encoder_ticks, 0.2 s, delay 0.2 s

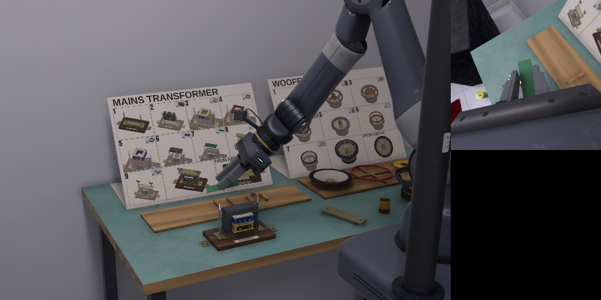R joints -24 34 109 90 30 50, 446 294 135, 27 67 -69, 95 -31 7, 26. Torso joints 505. Base. Camera -784 857 689, 86 -40 -33, -42 -91 0
1776,2438,3290,3075,2390,2622,26,505,0,0,2048

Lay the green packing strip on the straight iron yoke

1902,2529,3290,2998,2662,2443,16,505,0,0,2048
